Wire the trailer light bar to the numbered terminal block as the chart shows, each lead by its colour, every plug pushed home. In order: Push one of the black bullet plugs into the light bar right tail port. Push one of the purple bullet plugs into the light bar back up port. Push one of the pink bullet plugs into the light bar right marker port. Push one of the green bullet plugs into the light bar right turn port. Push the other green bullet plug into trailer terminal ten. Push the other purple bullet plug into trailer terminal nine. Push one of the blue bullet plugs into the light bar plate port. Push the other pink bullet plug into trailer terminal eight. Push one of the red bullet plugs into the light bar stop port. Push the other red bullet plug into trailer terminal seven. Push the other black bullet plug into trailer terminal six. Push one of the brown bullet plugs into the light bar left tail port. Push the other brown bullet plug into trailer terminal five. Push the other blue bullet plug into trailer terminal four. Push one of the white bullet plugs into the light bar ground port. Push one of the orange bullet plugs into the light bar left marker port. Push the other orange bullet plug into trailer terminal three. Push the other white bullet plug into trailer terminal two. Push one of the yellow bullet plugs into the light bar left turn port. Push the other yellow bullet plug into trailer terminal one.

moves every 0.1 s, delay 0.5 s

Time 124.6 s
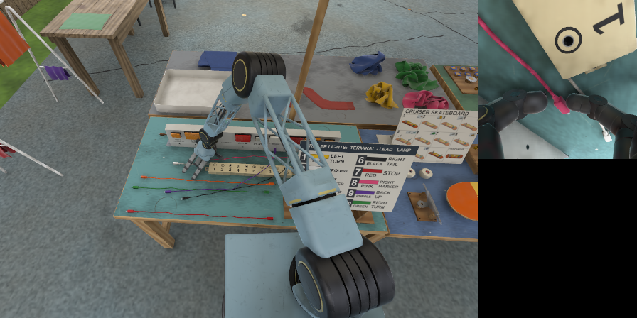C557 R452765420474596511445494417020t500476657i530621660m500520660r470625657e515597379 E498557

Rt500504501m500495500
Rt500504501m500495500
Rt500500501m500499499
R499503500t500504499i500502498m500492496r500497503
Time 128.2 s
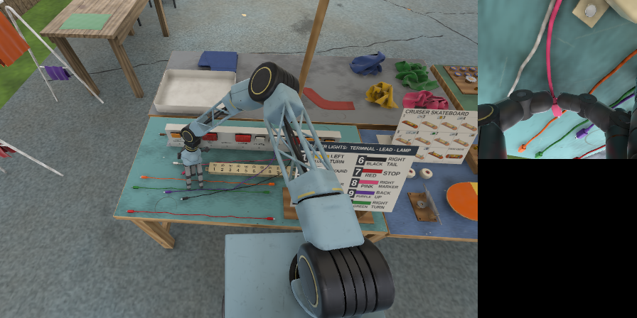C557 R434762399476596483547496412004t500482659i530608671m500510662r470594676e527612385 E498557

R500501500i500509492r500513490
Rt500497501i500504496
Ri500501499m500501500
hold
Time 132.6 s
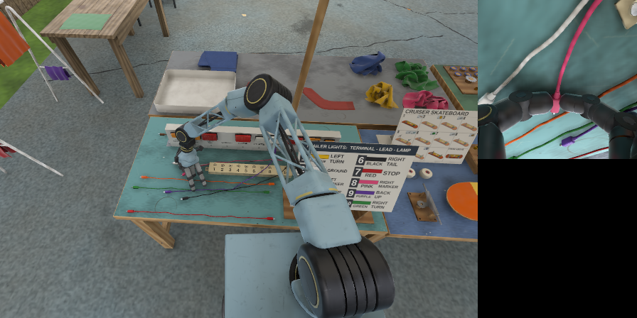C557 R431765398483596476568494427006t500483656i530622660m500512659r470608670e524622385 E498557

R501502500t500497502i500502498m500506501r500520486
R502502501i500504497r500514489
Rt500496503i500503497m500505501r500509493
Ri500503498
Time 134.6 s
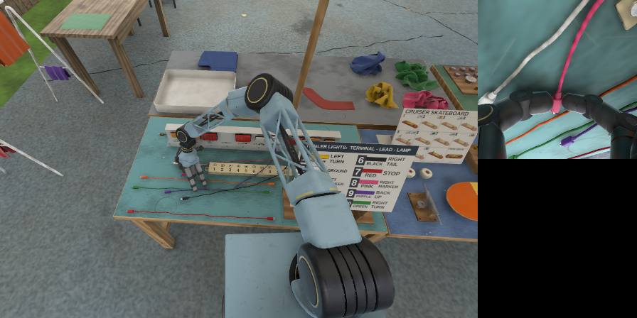C557 R431765398482596477568495427009t500483657i530623659m500515660r470624657e525621385 E498557

Rr500492505
hold
R499501501500500501500t500504498i500499501m500493497r500499500
R499502501501500502500t500501500i500501500m500499500r500505497
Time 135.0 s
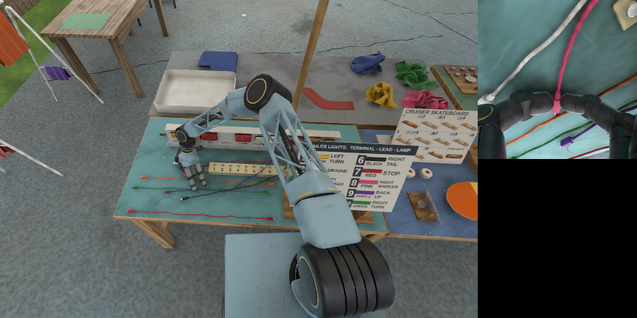C557 R431765398483596476568493427006t500484656i530619662m500513659r470615665e524622385 E498557

R499503501503500504500t500499500m500501500
R502503501
R503502502t500498500m500500499
Rt500498500i500497503m500500499
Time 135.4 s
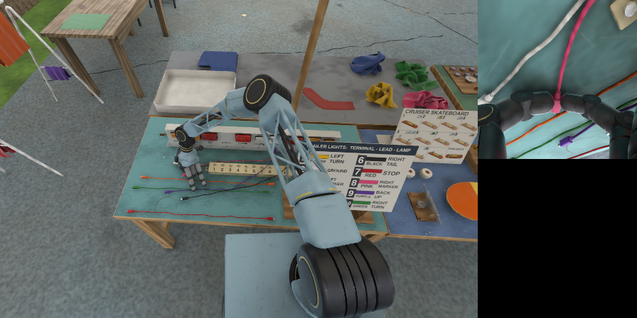C557 R432765398485596475568492427006t500484656i530616664m500513659r470606671e524622385 E498557

Rt500497500m500501499
Ri500494505
Ri500497502
Rt500501500i500497502
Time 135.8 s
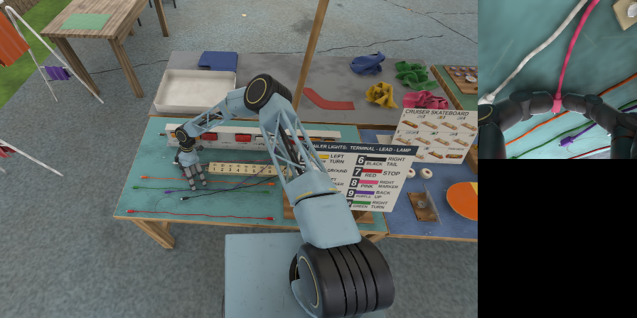C557 R431765398483596476568494427009t500483656i530620661m500516660r470611668e524622385 E498557

R501503500t500501500i500496503
hold
R500504501t500502502i500506495m500498501r500514489
R500504501t500504502m500497501
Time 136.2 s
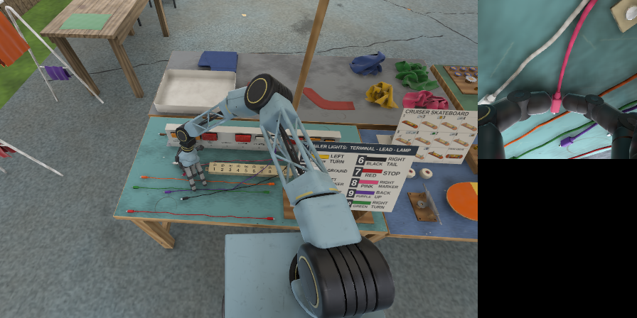C557 R432765399483596476568494427012t500480656i530619662m500516659r470611668e525622385 E498557

Rm500496501
Rt500499501m500498499r500504496
Rt500502499i500498501m500493496r500498502
Rt500505497i500494505m500488493r500493506
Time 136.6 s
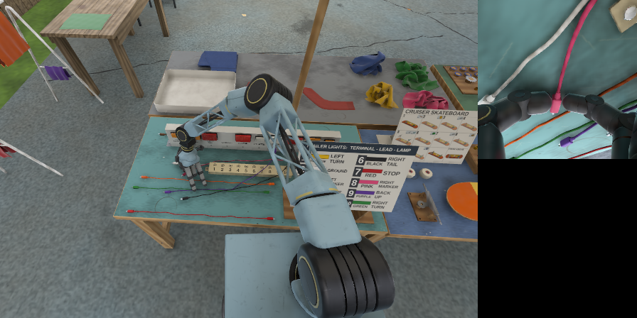C557 R432765398484596476568493427012t500481656i530618663m500517659r470611668e525622385 E498557

Rt500507497i500492506m500487493r500493506
Rt500508497m500487493r500492506
Ri500492506r500492506
Rr500492506
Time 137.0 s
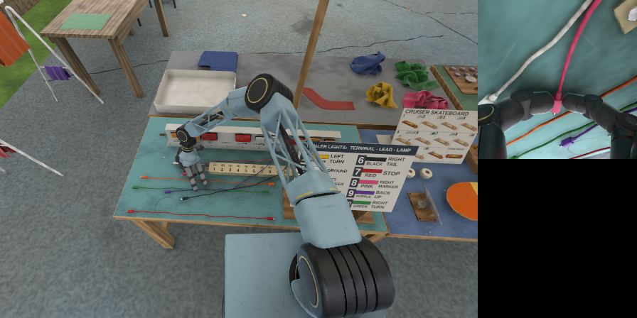C557 R432765399482596477568495427009t500483657i530624658m500515660r470624658e525621385 E498557

Ri500492506r500492505
R500500500500500500500t500506497i500495504m500489495
R500499500t500502499i500498502m500496498r500501499
R500499500500500502500t500499500i500501499m500499500r500506496
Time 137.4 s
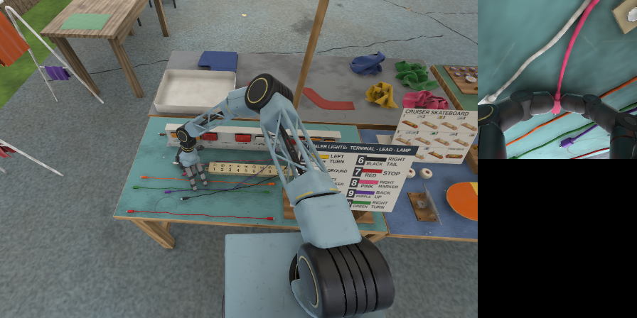C557 R432765399482596477568495427006t500484656i530622659m500514659r470616665e525622385 E498557

R501499500m500501500
Rt500499500r500503498
R501499501m500501499
R503500502t500497499m500502499
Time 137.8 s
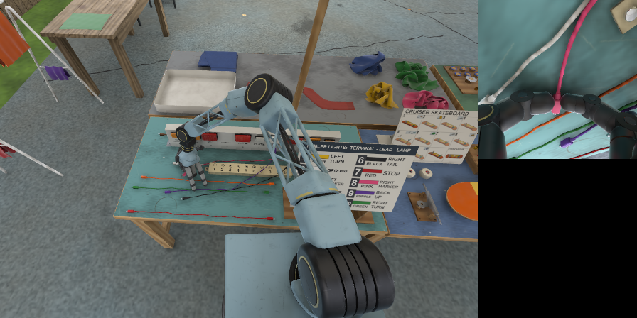C557 R432765399483596476568494427006t500484656i530619661m500514659r470607670e525622385 E498557

Rt500496500m500504499
Rt500496500
Rt500498500m500502500
hold
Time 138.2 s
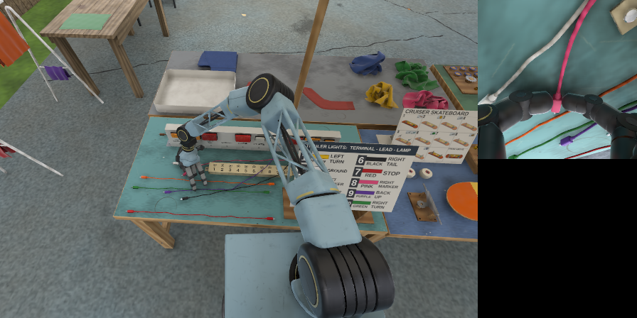C557 R432765399482595476568495427010t500482657i530621660m500516660r470612667e526622385 E498557

Rm500499500
hold
R500502500
R500504500
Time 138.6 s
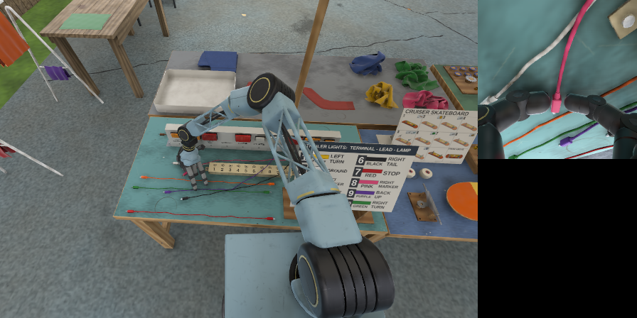C557 R433765399482595476568495427016t500479656i530621659m500519658r470612667e527621386 E498557

R501505500
R501505500t500502502i500503498m500499502r500512490
Rt500503503m500497502
R501504499
Rt500503502m500496501
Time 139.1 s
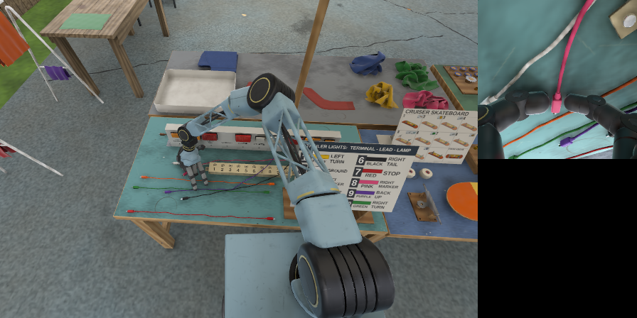C557 R433765399482595476568495427016t500479656i530622659m500518658r470612667e527622386 E498557

Rt500503501m500495500
Rt500503501m500495500
Rt500501500i500498501m500496498r500499501
Rt500504498i500495505m500491495r500496504
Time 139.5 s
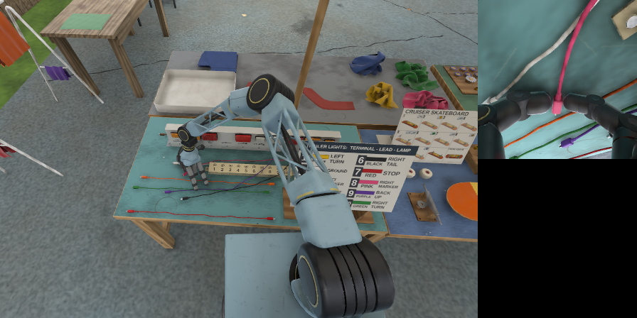C557 R432765400481595477568495427013t500481656i530625657m500517660r470622659e526622386 E498557

R502504498t500507496i500493506m500486492r500493506
Ri500493506r500492506
R501504499500500500500t500508497i500493506m500486493r500492506
Ri500492506r500492506
Rr500492505
Rr500492505
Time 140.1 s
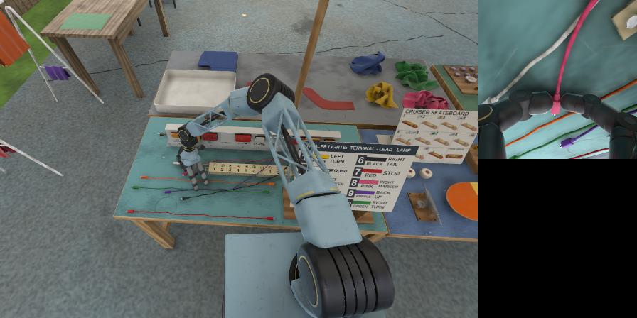C557 R433765400481595477568495427007t500483656i530624658m500513659r470622659e527622386 E498557

Ri500492506r500492505
Rt500508497r500492505
R500500500500500500500r500492505
Rm500486492r500491504
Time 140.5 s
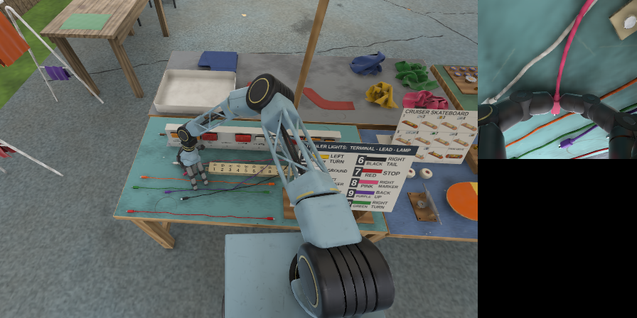C557 R433765400482596476568494427006t500483656i530622660m500513659r470612666e526622386 E498557

Ri500492506r500493503
Ri500492506m500485492r500494503
hold
hold
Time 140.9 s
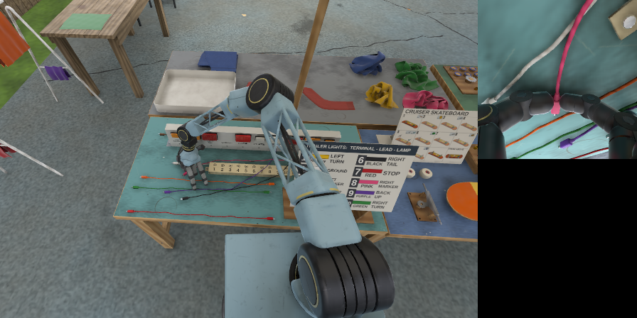C557 R433765400483596476568494427006t500483656i530621660m500513659r470604672e526622386 E498557

R500500500500500500500
Rt500509496i500492506
hold
Ri500492505
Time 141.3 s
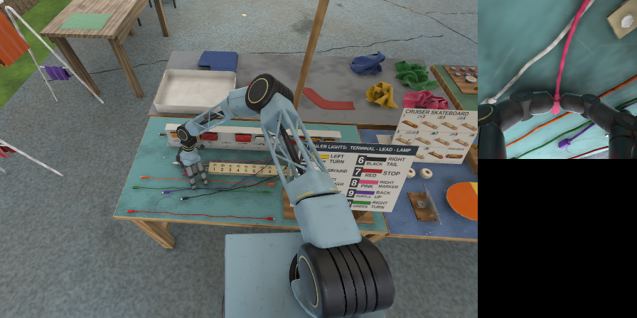C557 R433765399484596475568493427006t500483657i530617663m500513659r470598675e525622385 E498557

hold
R500500500500500500500
Ri500492505
Ri500492505
Ri500492505
Ri500494504
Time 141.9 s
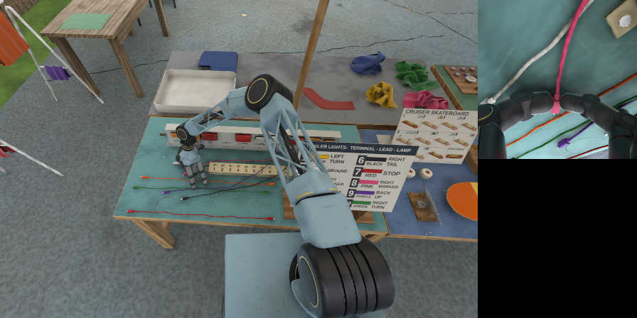C557 R433765399485596475568491427006t500484657i530614666m500513660r470596676e525622385 E498557

Rt500506497i500496503m500488493r500504498
Rt500500499i500505497m500498497r500516491
Rt500494501i500510493m500507500r500522487
Rt500492502i500511491m500509501r500521486
Rt500492502i500510491m500509501r500515488
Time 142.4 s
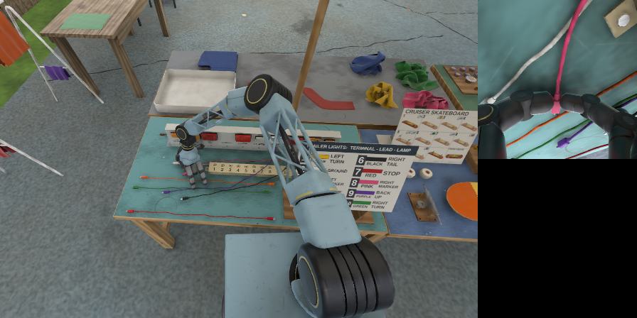C557 R433764399486595474568490427006t500484657i530610668m500513660r470595676e525622385 E498557

Rt500495501i500505495r500510492
Rt500496501i500505496m500502500
hold
Ri500505496m500499500
hold
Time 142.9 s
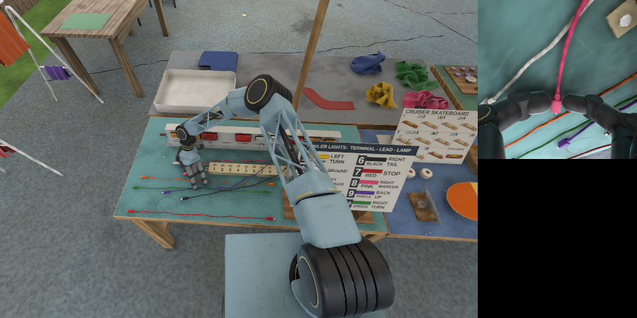C557 R433765399485596474568491427015t500480657i530620661m500518660r470615665e525622385 E498557

hold
R500501500501500502500
R500501500502500503500
R502501502t500500501
